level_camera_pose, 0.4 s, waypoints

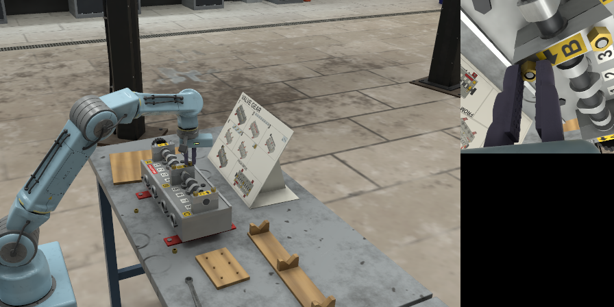R -125 739 1473, -1 100 0, -99 -1 -14, 12. Base. Camera 922, 1 43 90, 100 -1 0
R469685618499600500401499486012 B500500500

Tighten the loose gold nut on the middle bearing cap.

R469685619499600500424499565000 B500499500
